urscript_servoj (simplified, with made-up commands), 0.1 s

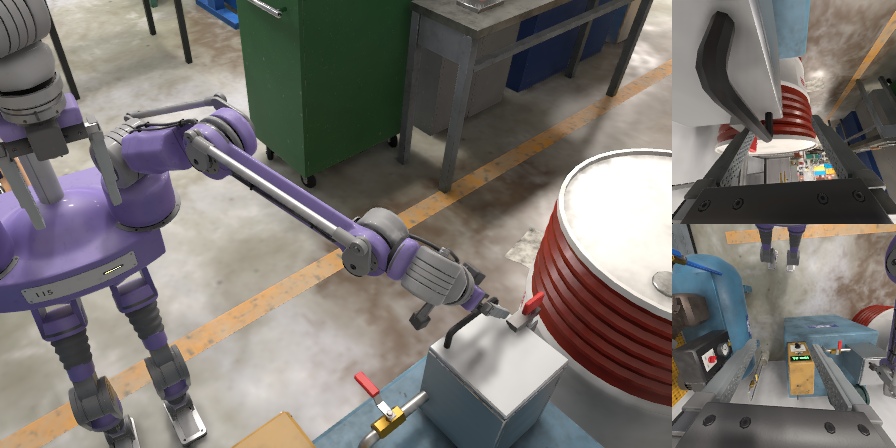R joints -31 21 47 -3 84 31, 409 60 1264, 0 0 -100, 0 100 0, 80. L joints 25 57 95 -41 73 81, 587 640 929, -9 68 -72, -99 -13 0, 80. Torso joints 302. Camera 1013 83 1717, -63 36 -68, 49 87 0
right: servoj([-0.5428, 0.3717, 0.8224, -0.0609, 1.4684, 0.5456])
right: rq_move(0)
left: servoj([0.4399, 0.9992, 1.6523, -0.7077, 1.2824, 1.4155])
left: rq_move(0)
set_torso([0.302])

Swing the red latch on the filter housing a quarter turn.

right: servoj([-0.5431, 0.3734, 0.8221, -0.0610, 1.4690, 0.5458])
left: servoj([0.4428, 1.0275, 1.6453, -0.7156, 1.2561, 1.3892])
